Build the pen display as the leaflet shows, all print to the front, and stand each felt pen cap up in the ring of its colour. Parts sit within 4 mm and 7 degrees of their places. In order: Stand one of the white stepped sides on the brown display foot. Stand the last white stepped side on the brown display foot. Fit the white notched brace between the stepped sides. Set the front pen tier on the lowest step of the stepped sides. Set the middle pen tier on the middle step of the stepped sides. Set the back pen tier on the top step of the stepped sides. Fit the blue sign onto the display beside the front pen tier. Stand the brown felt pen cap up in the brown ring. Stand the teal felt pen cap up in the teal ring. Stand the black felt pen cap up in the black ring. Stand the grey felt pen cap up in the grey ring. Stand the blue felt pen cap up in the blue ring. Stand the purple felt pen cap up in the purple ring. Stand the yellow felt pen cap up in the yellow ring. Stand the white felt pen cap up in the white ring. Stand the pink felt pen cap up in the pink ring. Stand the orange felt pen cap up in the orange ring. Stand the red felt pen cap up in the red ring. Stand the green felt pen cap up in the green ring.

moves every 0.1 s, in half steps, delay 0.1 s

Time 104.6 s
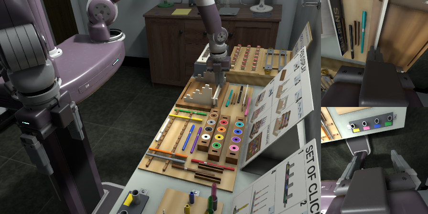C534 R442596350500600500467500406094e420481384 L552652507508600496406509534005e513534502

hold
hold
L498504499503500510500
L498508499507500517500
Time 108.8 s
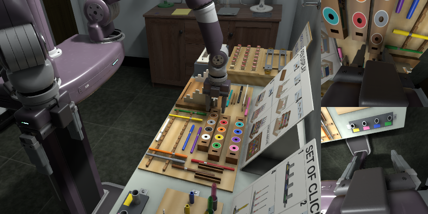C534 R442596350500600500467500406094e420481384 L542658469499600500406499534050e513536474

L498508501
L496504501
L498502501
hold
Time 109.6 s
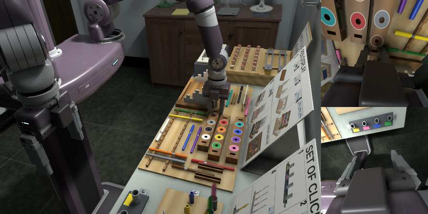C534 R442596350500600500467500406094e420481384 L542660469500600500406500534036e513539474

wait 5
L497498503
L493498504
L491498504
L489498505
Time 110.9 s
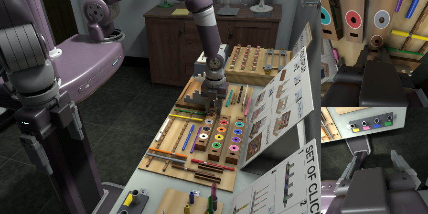C534 R442596350500600500467500406094e420481384 L540660470500600501406500534036e513538474

hold
hold
hold
hold
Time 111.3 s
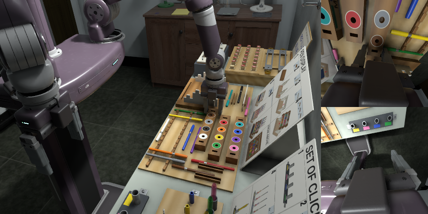C534 R442596350500600500467500406094e420481384 L540660470500600500406500534046e513538474

hold
L498470499
L500446492500500500497
L501448465
L504468435
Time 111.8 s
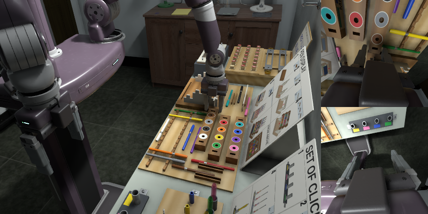C534 R442596350499600500467500406094e420481384 L540655469500600500406500534043e511533474

L505486416
L507498409
L506504412
L503508418
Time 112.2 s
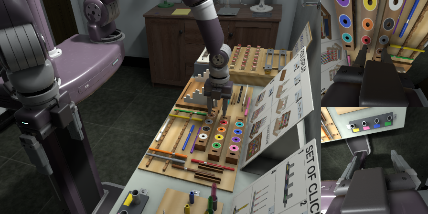C534 R442596350500600500467500406094e420481384 L541651453500600500406500534043e509533464

L502512437
L501516458
L501512481
L501504496
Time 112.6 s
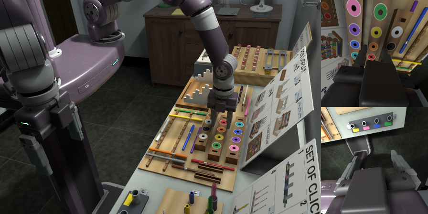C534 R442596350500600500467500406094e420481384 L542654439500600501406500534043e507538456

hold
hold
hold
L499514502
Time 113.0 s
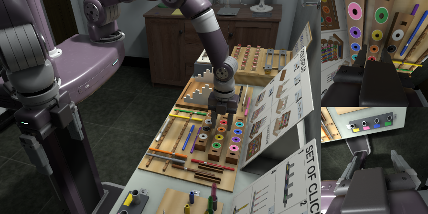C534 R442596350500600500467500406094e420481384 L543654438500600500406500534043e508539455

L501528502
L501528502500502500500
L500518500
L498510501
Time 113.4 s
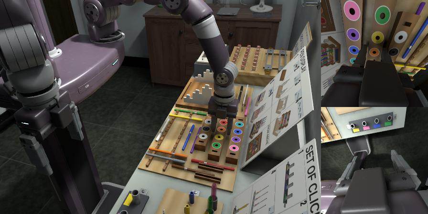C534 R442596350500600500467500406094e420481384 L543659438500600500406499535043e508543455

L498504501
L499502502
hold
hold
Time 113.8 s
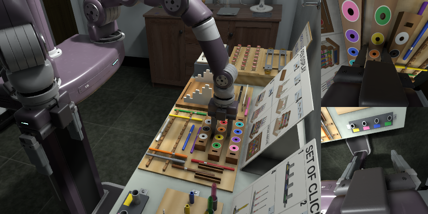C534 R442596350500600500467500406094e420481384 L543661438500600500406500535043e509545455

L498498501500500500460
L498498501500500500460
L499498502500500500460
L499498502500500500490
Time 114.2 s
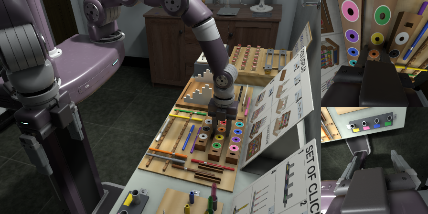C534 R442596350500600500467500406094e420481384 L543661438500600500406500535036e508545455

L499498502500500500490
L498498501500500500490
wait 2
L499466502
L499432504
L496402509
L489390520
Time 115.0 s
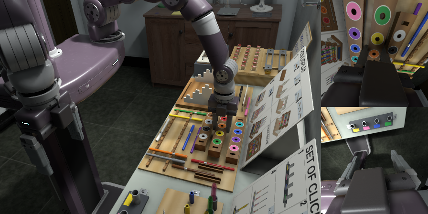C534 R442596350499600500467500406094e420481384 L543654438500600500406500535036e507539455

L480390542
L472402565
L466422583
L462440593
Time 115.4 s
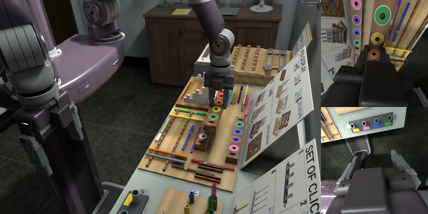C534 R442596350500600501467500406094e420481384 L539632446500600500406500535036e502518462

L463456596
Re500502500 L463468596e484454556
L465480594
L469488593
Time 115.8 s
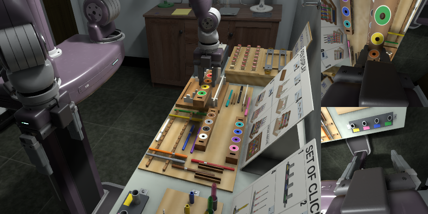C534 R442596350499600501467500406094e420482384 L531623465500600500406500535036e496506475

L470496591
L473500588
L474506583
L478512580502498499500
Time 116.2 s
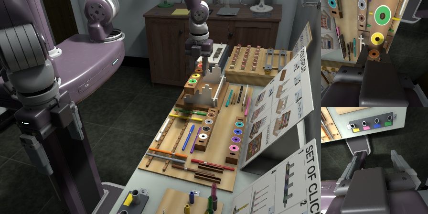C534 R442596350500600501467500406094e420482384 L525622484500600500406500535036e494502486

L482518579
L485522578
L490532579
L494542578
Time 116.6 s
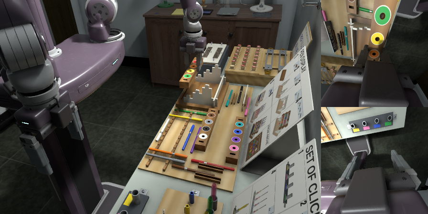C534 R442596350500600500467500406094e420482384 L521626500500600500406500534036e495504496

L505556573
L512566563
L517564541
L516552521
